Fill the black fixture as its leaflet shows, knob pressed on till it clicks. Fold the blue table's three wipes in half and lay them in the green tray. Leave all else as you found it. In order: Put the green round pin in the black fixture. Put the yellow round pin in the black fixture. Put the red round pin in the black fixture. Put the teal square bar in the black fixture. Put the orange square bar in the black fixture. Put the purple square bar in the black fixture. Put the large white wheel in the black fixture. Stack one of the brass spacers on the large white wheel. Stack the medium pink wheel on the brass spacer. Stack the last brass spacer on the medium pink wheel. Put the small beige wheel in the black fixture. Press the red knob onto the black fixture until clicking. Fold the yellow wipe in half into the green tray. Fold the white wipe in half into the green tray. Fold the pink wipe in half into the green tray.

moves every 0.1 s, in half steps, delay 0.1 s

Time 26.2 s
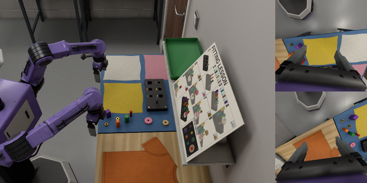C549 R457784439500600500525500597094e397730380 L451796537500600500524500597094e397708482

hold
B500500502
B500500508
B500500518
B500500527
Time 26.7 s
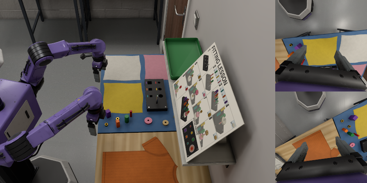C549 R457784440500600500524500597094e398730380 L451796538500600500524500597094e397708483

R498500504 L498500504 B500500536
B500500543
B500500551
R499500502 B500500557
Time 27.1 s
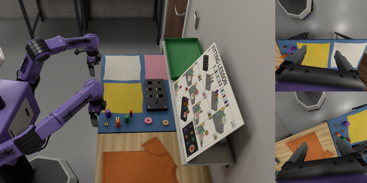C549 R457784454500600500512500599094e404730387 L439796551500600500512500599094e393708489

L497500501 B500500564
B500500569
B500500574
R499498502 L499500502 B500500578
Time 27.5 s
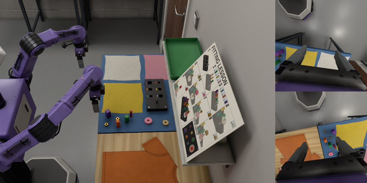C549 R453784478500600500493500600094e413730401 L417796569500600500493500600094e384707499

B500500581
B500500583
B500500585
R500500500 B500500586
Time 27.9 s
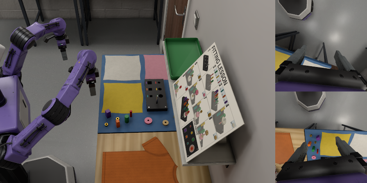C549 R443784502500600500473500596094e421730420 L389796583500600500473500596094e370707509

B500500585
B500500583
B500500581
B500500577
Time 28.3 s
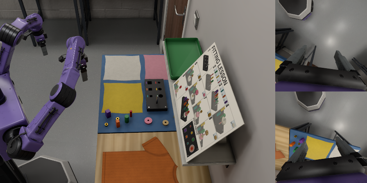C549 R423784530500600500447500585094e425731443 L349796593500600500447500585094e353707516

B500500573
B500500568
B500500562
B500500556
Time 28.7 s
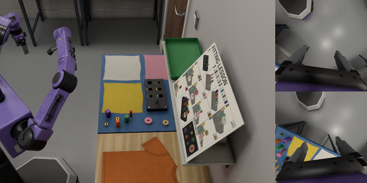C549 R406784545500600500432500574094e423731462 L321796593500600500432500573094e338707518

R502500498 B500500549
L502498500 B500500541
B500500532
L504498500 B500500524
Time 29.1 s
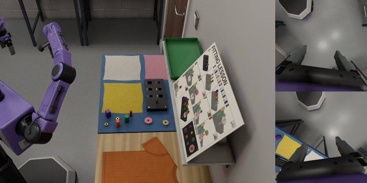C549 R389784555500600500421500562094e420730475 L298796589500600500421500562094e327707518

R502500498 B500500515
R504500498 L504500500 B500500507
B506500501
B517500500
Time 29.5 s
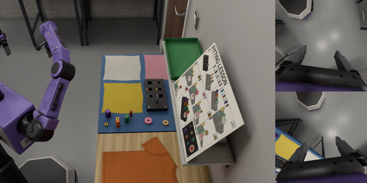C549 R385784557500600500419500559094e418730479 L292796588500600500419500559094e323707517

B530500500
B541500500
B551500500
B559500500
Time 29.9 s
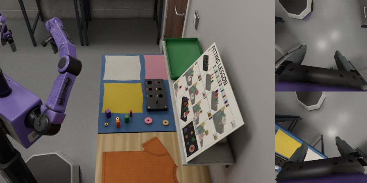C549 R393784567500600501419500559094e425730488 L300796599500600500419500559094e330708526

B564500501
B566500501
B565500501
B561500501
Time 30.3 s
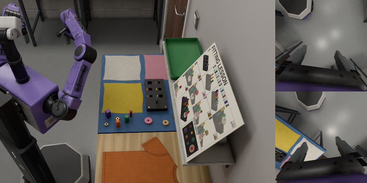C549 R409784590500600500419500559094e440730509 L316796621500600500419500558094e345708547

B554500501
L498498496 B545500501
B535500500
B522500500
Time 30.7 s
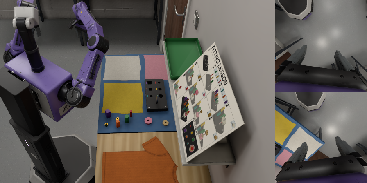C549 R421784606500600500419500558094e454730528 L328797637500600499419500558094e358708566

B509500499
B501500496
B499500489
B500500481
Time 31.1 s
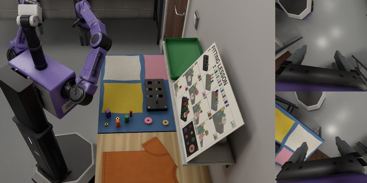C549 R424784610500600500419500559094e457730533 L331796642500600500419500559094e362708571

B500500472
R506502502 L506502502 B500500464
L504500500 B500500457
B500500451
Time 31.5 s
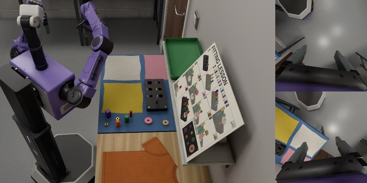C549 R434784605500600500425500566094e459730526 L344797645500600500425500566094e367708572

B500500444
R502500500 B500500438
B500500433
L502498500 B500500428
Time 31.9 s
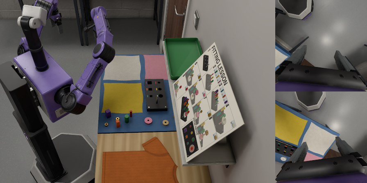C549 R451784593500600500437500577094e463730512 L369796648500600500437500577094e379708572

L501498498 B500500423
B500500420
R501500497 B500500418
B500500416
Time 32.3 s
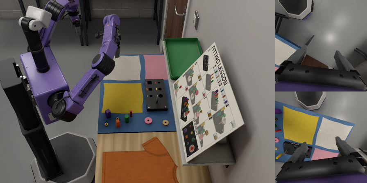C549 R471784573500600500456500590094e464730492 L403796644500600500456500590094e395708568

B500500414
B500500413
B500500414
B500500415
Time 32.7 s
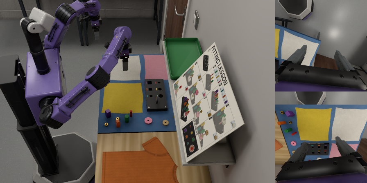C549 R486784546500600500480500598094e459730470 L439796632500600500480500598094e412708561

B500500417
B500500419
B500500423
B500500427
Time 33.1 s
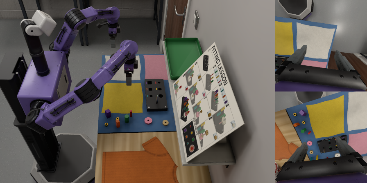C549 R494784518500600500504500600094e450730450 L469796613500600500504500600094e426708550

B500500432
R499498502 B500500437
B500500443
L499500502 B500500450
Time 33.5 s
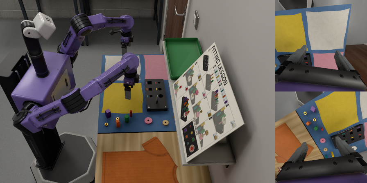C549 R496784494500600500523500597094e438730435 L489796592500600500523500597094e435708538

B500500457
R499500502 B500500464
L499500502 B500500471
B500500479
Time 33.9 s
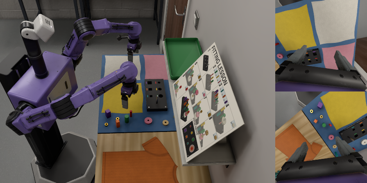C549 R494784479500600500535500594094e429730427 L500796577500600500535500594094e439708530

R499500502 B500500488
L497500503
hold
hold
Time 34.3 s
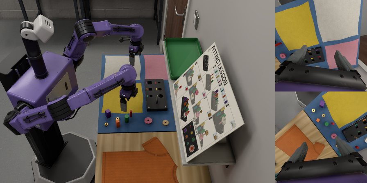C549 R493784476500600500538500593094e426730425 L502796573500600500538500593094e441708527

hold
R500500500
hold
hold
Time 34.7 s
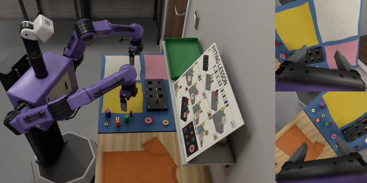C549 R494784476500600500538500593094e426730425 L502796574500600500538500593094e441707527

R497500497500502500500
R494500492500506500500
R489498482500510500500
R483498474500516500500
R475498466500522500500
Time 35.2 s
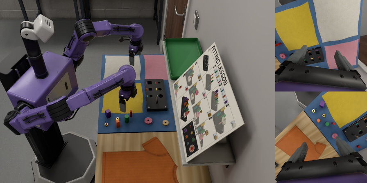C549 R492784474500600500542500591094e426730424 L502796574500600500537500593094e441707527

R470500460500526500500
R465500455500530500500
R463500454500532500500
R464498452500532500500
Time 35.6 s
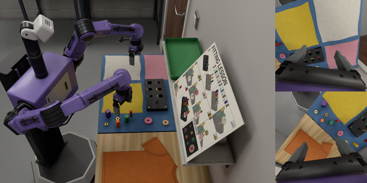C549 R486784467501600500557499582094e422728415 L502796574500600500538500593094e441707527

R466498453499530502500
R466500453499530502500
R466500453499532502500
R464500452500532500500
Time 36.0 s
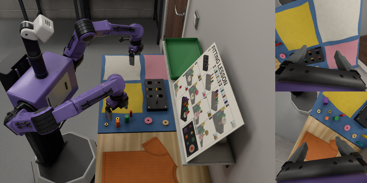C549 R480784458500600500572500570094e416726406 L502796574500600500538500593094e441707527

R464498452500532500500
R464500452500530500500
R466498453499532502500
R465500455499532502500
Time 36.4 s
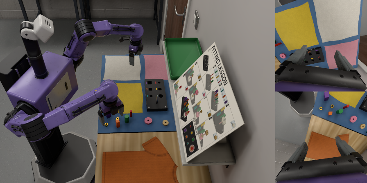C549 R474784451501600500583499556094e408725398 L502796574500600500538500593094e441707527

R465500455499532502500
R463500454500530500500
R464498452500530500500
R464498452500530500500e455498470
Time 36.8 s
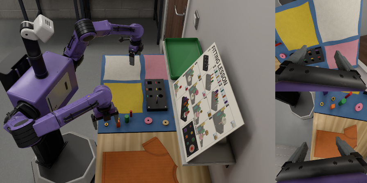C549 R467784441501600500594499535094e401725390 L502796574500600500538500593094e441707527

R466500453499532502500
R465500455499532502500
R466500453499532502500
R466498453500530500500
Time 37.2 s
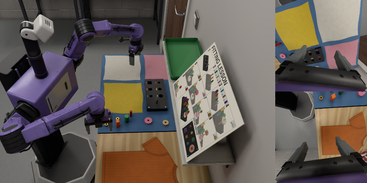C549 R460784432500600500599500516094e392725385 L502796574500600500538500593094e441707527

R464500452500530500500
R464498452500532500500
R463500454499532502500
R465500455499532502500
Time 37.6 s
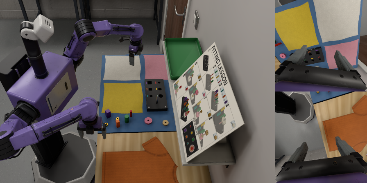C549 R453783424501600501600499496094e383727379 L502796574500600500538500593094e441707527

R465500455498530501500
R465498455498530501500
R467498455499530502500
R472500461500526500500
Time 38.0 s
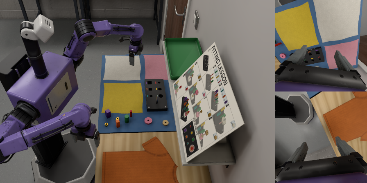C549 R447783415500600500597500476094e374731375 L502796574500600500538500593094e441707527

R476500468500522500500
R483500479500514500500
R489498486499510502500
R496500493
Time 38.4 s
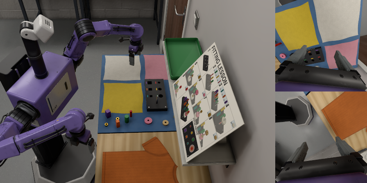C549 R443783410500600501593500464094e368734372 L502796574500600500538500593094e441707527

hold
hold
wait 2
L499504496499502502500
L495512488501504504500e501500502
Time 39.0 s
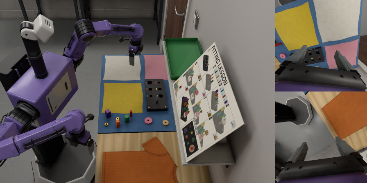C549 R442783409500600500593501462094e367734372 L502796574500600500538500593094e441707527

L493520481502506509500e500498506
L489528472504508514500e502498509
L486534463506512516500e503498511
L485540452507516519500e502496513
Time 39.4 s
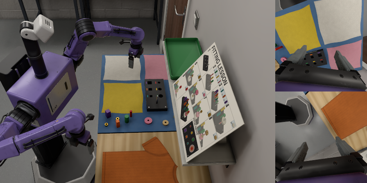C549 R442783409499600500593501462094e367734372 L500800570493600502541501591094e441707528

L483542443507520519500e501496517
L483542437509526519500e503496520
L483540429511532518500e503496520
L486538419513536514500e500494521
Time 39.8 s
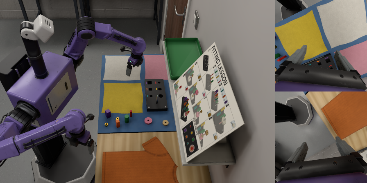C549 R442783409499600500593501462094e367734372 L497807561483598508551502586094e441707530

L489532407512540508500e500494523
L493526396513546499500e497492526
L498516385510550493500e494492527
L499506373506552485500e495492530
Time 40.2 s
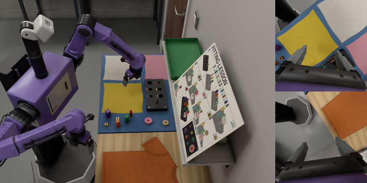C549 R442783409499600500593501462094e367734372 L495814542483596523574497567094e441706534

L496498362500548479500e498492535
L481496363497532476500e511498547
L468500389493504479500e528506556
L462504422492478485500e542516562
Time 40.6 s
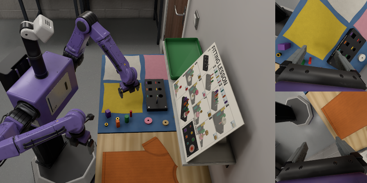C549 R442783409499600500593501462094e367734372 L492814517502596527588486545094e441705540

L463506450491462489500e548522564
L469502462491454487500e550528564
L477496466490450485500e547532561
L484490468488450484500e543534560
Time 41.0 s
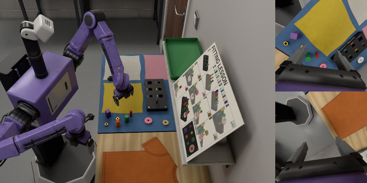C549 R442783409499600500593501462094e367734372 L486814507505597523574481565094e449708551

L490486470486450483500e540536557
L497482474485450481500e534536554
L505478476483450480500e531536553
L509476478481452480500e525534549
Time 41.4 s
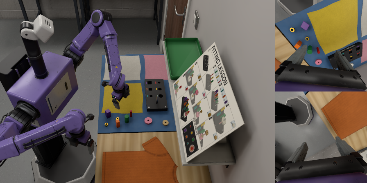C549 R442783409500600500593501462094e367734372 L484812502510598516547481586094e457714561

L512474481480454482500e522534546
L513474483480456482500e517532540
L516474488482460484500e514530537
L515476490484464485500e509524532
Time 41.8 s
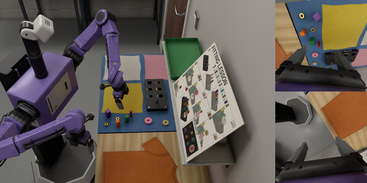C549 R442783409499600500593501462094e367734372 L487807498518598508518489598094e461720569

L514480494485470487500e507520527
L512482495486476490500e506516523
L509486496490482493500e505514518
L507490498493488496500e504510509
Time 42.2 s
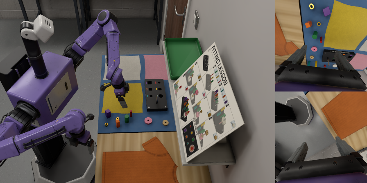C549 R442783409500600500593501462094e367734372 L489803497524597503501497600094e463724575

hold
hold
hold
L499508498500500500460
L498518493500500500460
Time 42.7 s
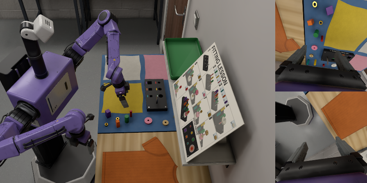C549 R442783409499600500593501462094e367734372 L490802497526597501495500600094e463726576

L498538487500500500460
L497556480
L497570474e531516459
L498576472e534522456
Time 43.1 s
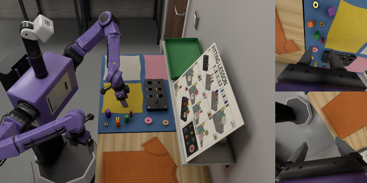C549 R442783409500600500593500462094e367734372 L489808495526597502495500600052e465726572

L498574472e534524456
L497568476
L497552482
L497534489
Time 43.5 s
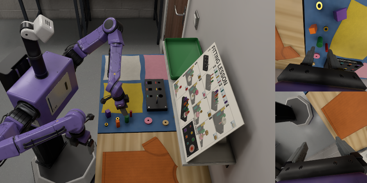C549 R442783409500600500593501462094e367734372 L489822490525597502495499600042e471730563

L500516494
hold
hold
hold
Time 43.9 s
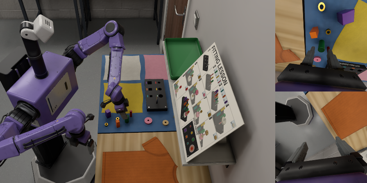C549 R442783409499600500593501462094e367734372 L489826488526597501495500600042e473731560

L502508501
L504518501
L508534502
L512540503e515522492
L512538501e516526494
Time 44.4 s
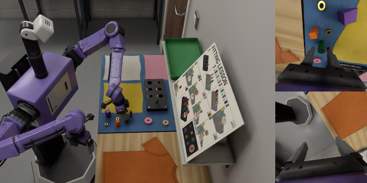C549 R442783409500600500593501462094e367734372 L489829488526597502495500600042e474732559

L508530500
L504516501
L502506501499500498500
hold
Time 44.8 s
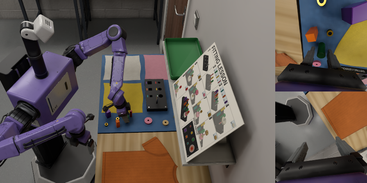C549 R442783409499600500593501462094e367734372 L491835489526597501495500600042e476736558

hold
hold
L500500500500500500460
L500500500500500500460
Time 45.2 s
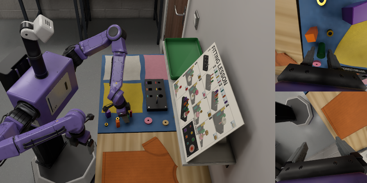C549 R442783409499600500593501462094e367734372 L491835489527596501495500600042e476736558

L500500500500500500475
hold
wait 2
L500492500
L500484500
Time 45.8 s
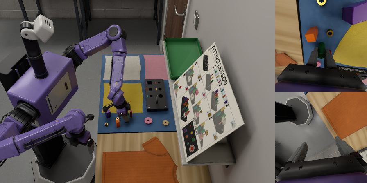C549 R442783409499600500593501462094e367734372 L491835489526596501495500600025e476736558

L500466500
L500452500
L499434502e481476524
L502426507e478476531
